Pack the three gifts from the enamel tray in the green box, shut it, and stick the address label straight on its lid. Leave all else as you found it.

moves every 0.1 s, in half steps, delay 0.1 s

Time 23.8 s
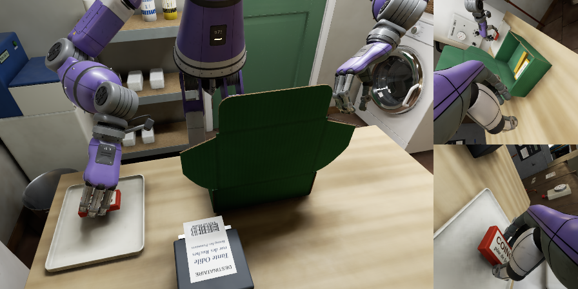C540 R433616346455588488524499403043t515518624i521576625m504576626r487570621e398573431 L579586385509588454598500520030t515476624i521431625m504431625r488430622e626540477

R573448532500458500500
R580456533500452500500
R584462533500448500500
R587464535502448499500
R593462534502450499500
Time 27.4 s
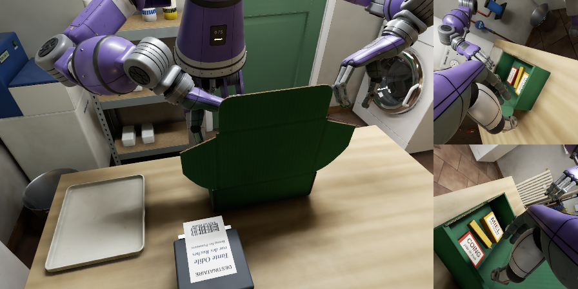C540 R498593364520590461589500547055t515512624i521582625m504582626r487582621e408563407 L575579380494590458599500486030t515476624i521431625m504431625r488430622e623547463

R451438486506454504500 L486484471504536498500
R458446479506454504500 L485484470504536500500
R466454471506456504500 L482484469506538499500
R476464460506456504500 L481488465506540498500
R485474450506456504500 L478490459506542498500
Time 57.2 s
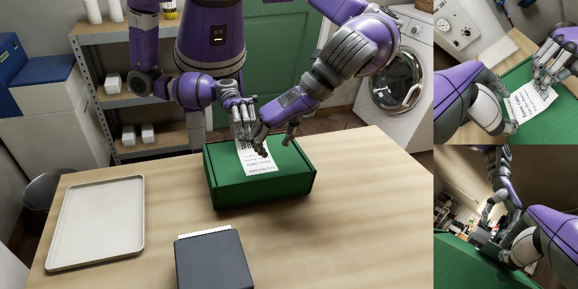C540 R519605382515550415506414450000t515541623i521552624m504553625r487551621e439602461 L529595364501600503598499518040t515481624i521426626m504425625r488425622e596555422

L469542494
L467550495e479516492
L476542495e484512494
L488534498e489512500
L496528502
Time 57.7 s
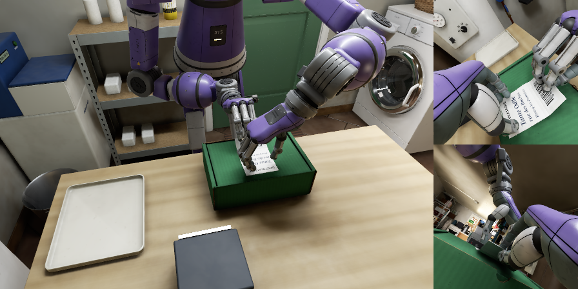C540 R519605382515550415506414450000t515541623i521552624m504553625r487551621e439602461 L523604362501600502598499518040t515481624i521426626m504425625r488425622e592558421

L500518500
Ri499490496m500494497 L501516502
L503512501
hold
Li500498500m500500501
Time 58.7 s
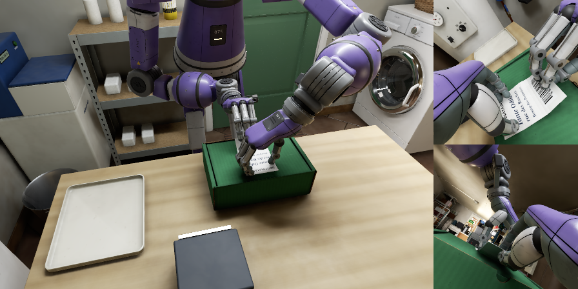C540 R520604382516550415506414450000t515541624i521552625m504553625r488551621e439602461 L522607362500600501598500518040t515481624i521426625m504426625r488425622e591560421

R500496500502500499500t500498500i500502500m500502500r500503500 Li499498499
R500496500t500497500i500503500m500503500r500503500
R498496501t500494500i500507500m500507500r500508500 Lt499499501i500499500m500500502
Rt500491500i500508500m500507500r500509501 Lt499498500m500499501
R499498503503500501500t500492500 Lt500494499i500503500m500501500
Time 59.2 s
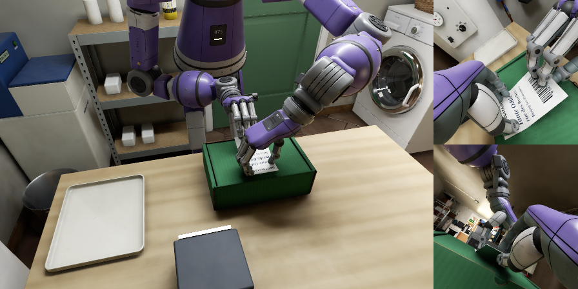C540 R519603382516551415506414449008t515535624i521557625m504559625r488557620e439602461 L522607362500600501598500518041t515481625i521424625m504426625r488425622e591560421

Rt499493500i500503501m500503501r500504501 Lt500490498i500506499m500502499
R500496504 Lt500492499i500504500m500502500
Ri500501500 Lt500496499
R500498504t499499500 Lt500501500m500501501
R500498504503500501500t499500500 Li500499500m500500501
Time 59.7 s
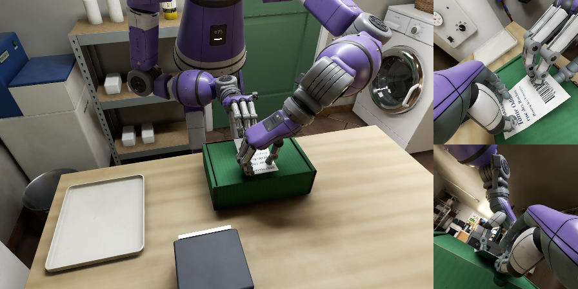C540 R519603382515552416506414449021t515527624i521562625m504563626r487563622e439602461 L522607362500600501598500518031t516474623i521429625m504427624r488425622e591560421

R500498504t499501500 Lt500503501i500498500
Rt499502500 Lt500503501
Rt499502500 Lt500504501m500499501
Rt500502500 Li500499501
Rt500502500
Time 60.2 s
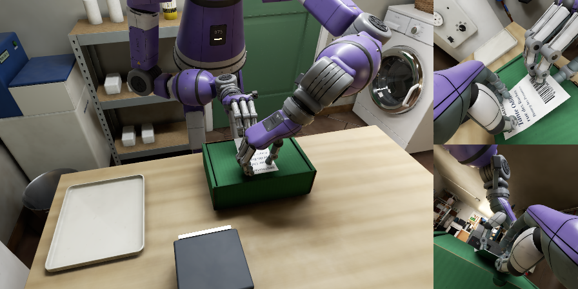C540 R519603383515553416506415448019t515528624i521563625m504563626r487563622e439602462 L522607362500600501598500518032t516475624i521428625m504427624r488425622e591560421

Rt500502500 Li500499500
R500500500
Lt499503500
R501500502 Li500499500
R501500502502500499500
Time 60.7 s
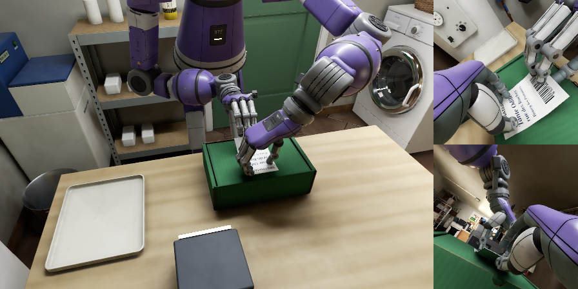C540 R519603383515553416506415448017t515531624i521563625m504563626r487563622e439602462 L522607362500600501598500518035t516477624i521427625m504427624r488425622e591560421

hold
R498500501
R498502501501500502500
R500502500
hold
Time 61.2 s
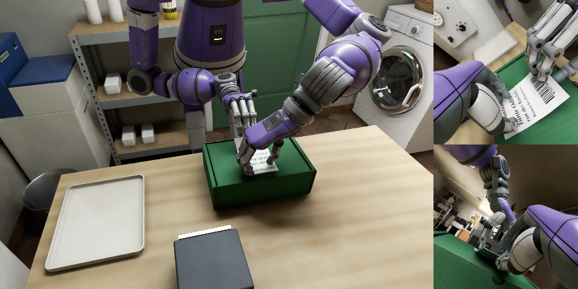C540 R519603384515554417507416447017t515531624i521563625m504563626r487563622e438602463 L522607362500600501598500518035t515478624i521427625m504427624r488425622e591560421

hold
R493496514t500497500i500503501m500503500r500503500 L504496500
R482492529t500491500i500509501m500509500r500509500 L503484503501498497500
R460488528502496499500t500486500i500514500m500514500r500510500 L499474518500492500500t500502501m500499501
R438486513503492501500t500483500i500516500m500515500r500516500e421476499 L496474537500482500500i500499500
R417484494503488503500t500482500i500517500m500517500r500517500e395462484 L495484548500472500500t500501500
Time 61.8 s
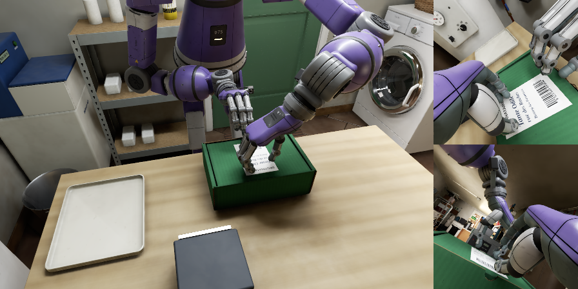C540 R515602388516554417507416446033t515523625i521571626m504571626r487571622e434601466 L523604364500600501598499521039t515480624i521426625m504426625r488425622e593559422

R405482482503486503500t500487500i500513500m500513500r500514500e383448476 L494496551501466502500
R402480470505486502500r500509500e382434468 L492506547501466502500
R405480460506486504500e387422459 L493514540501470502500
R411482449506486504500e397412453 L495518524499480503500
R414484441503488503500e409404450 L497524514499490503500
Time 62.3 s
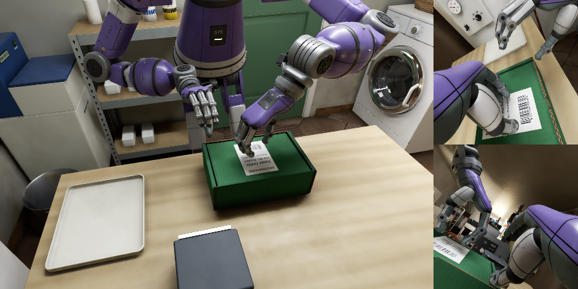C540 R492597383524558422516419444069t515505625i521589626m504589626r487589622e405586459 L521603375499600501589500546040t515481624i521426625m504425626r488425622e601561431

R422486436503488503500 L498524505500496500500
R435488439503490503500 L499522503
R461494460503494503500 L501514502
R485496485
R499500498
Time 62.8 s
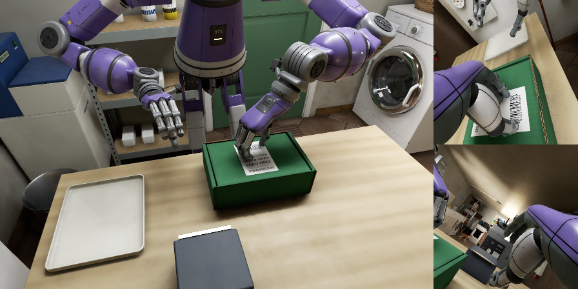C540 R475594369531562427524421443070t515504625i521589626m504589626r487590622e387565448 L520607377498600500586502551040t515481624i521426625m504426625r488425622e601563433

hold
hold
Lt500500501
L501496502t500507501i500494501m500492501r500494500
L498472501t500515500i500488500m500485500r500488500
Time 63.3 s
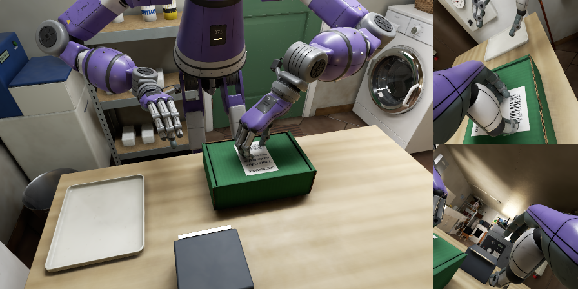C540 R474594369530562427524421443070t515504625i521589626m504589626r487590622e387565448 L520607377498600500586501551040t515480624i521425625m504426625r488425622e601563433

L506448499501500502500t500517500i500486500m500481500r500486500
L524438505497502503500t500510500m500491500
L549444512493504503500t500503500i500496500m500498500
L573450517487508506500m500502500
L589458520482512508500
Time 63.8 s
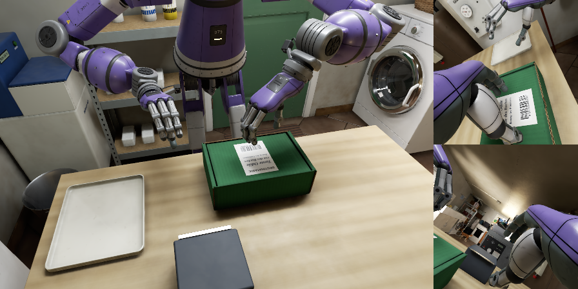C540 R474594369530562427524421443070t515504625i521589626m504589626r487590622e387565448 L527595379497600497587505549071t515496625i521411625m504409625r488410622e606558435

L595466524481514511500m500501500
L596474526481514511500e557456597
L598476525479514511500
L595476522478514509500
L587480519482512508500
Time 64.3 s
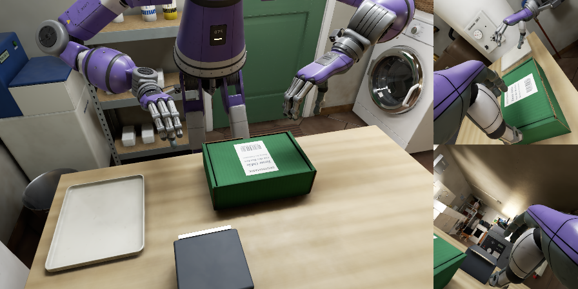C540 R475594369530562427524421443070t515504625i521589626m504589626r487590622e387565448 L551586384486597479591521536070t515496625i521411625m504410625r488410622e622547459

L563486514487510506500
L531492506
L507498501
hold
hold
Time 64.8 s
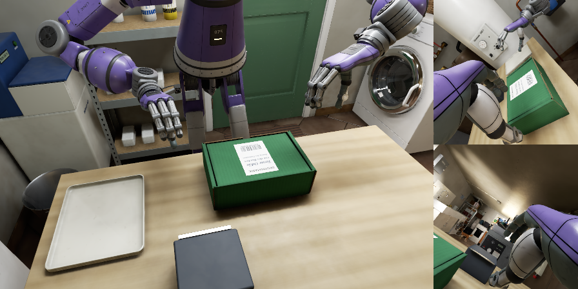C540 R474594369530562427524421443070t515504625i521589626m504589626r487590622e387565448 L562583386481594473592527529070t515496625i521411625m504410625r488410622e625542470

hold
hold
hold
hold
hold
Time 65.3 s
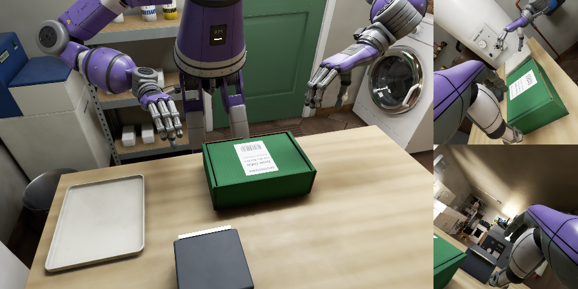C540 R475594369530562427524421443070t515504625i521589626m504589626r487590622e387565448 L562584386481594473592526529070t515496625i521411625m504410625r488410622e625542470

hold
hold
hold
hold
hold
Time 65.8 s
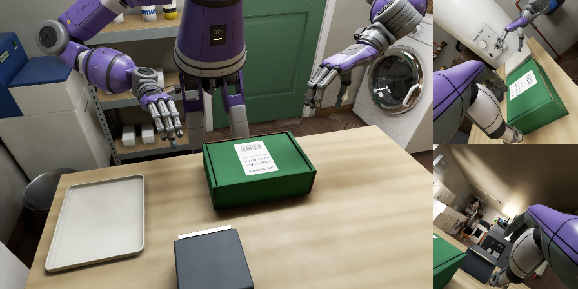C540 R475594369530562427524421443070t515504625i521589626m504589626r487590622e387565448 L562584386481594473592526529070t515496625i521411625m504410625r488410622e625542470

done
